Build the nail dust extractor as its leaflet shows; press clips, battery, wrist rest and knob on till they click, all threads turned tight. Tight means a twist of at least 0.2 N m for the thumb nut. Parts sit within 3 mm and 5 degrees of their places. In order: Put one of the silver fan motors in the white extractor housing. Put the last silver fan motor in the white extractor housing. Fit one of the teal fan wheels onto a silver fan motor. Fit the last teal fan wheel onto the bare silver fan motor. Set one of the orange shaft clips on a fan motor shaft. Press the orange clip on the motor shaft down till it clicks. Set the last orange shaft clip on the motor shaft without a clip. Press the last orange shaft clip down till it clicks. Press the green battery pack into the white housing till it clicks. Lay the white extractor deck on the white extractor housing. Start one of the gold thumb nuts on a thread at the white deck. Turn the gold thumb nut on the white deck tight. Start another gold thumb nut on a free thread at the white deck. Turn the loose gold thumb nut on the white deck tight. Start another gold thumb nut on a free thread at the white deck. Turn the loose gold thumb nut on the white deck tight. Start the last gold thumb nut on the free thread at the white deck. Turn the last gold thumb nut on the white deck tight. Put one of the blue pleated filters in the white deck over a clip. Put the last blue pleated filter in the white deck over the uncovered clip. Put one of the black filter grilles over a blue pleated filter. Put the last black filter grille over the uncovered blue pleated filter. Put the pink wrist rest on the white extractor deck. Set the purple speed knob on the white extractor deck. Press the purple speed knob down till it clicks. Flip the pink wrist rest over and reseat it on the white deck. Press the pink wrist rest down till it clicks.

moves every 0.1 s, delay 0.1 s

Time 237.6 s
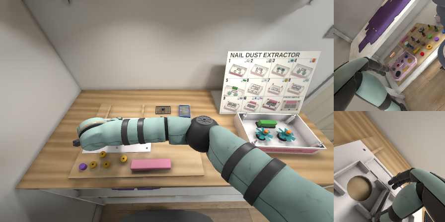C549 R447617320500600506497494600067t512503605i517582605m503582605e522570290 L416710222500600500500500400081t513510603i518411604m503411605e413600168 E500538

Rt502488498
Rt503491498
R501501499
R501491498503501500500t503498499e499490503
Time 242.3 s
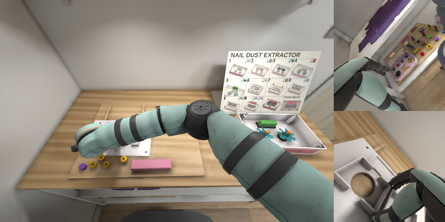C549 R447619316500600506499494600055t513506605i517574605m503574605e520557291 L417710222500600500500500400081t513510603i518411604m503411605e413600168 E500538

R500492504
R504488503
R511484502
R522482503
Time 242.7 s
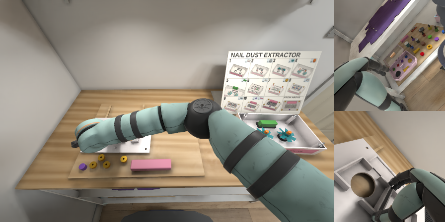C549 R447616318500600505499495600055t513506605i517574605m503574605e521556292 L417710222500600500500500400081t513510603i518411604m503411605e413600168 E500538

R534484505
R543487507
R549489507499501500500
R552491508e547487512
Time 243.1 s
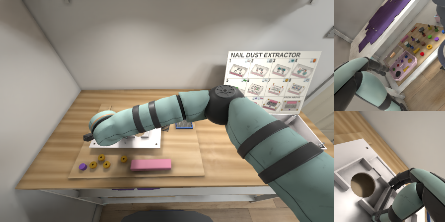C549 R460610320500600506499494600055t513506605i517574605m503574605e534551298 L417710222500600500500500400081t513510603i518411604m503411605e413600168 E500538

R552492508499501499500
R552492508
R552492508
R552492508499501499500
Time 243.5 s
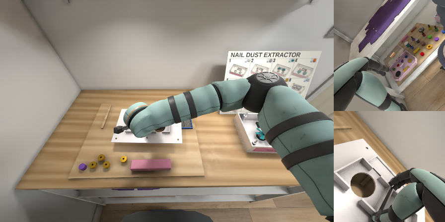C549 R482607324500600505500495600055t513506605i517574605m503574605e555546302 L416710222500600500500500400081t513510603i518411604m503411605e413600168 E500538

R552492508
R552492507499501500500
R552492506
R552492505
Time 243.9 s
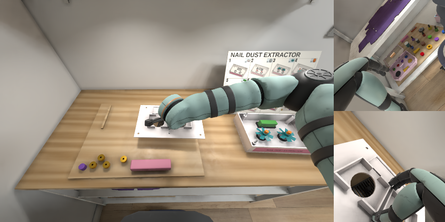C549 R505604327500600503501497600055t513506605i517574605m503574605e578543299 L416710222500600500500500400081t513510603i518411604m503411605e413600168 E500538

R552493503499501499500
R552492501
R552492500
R551492498
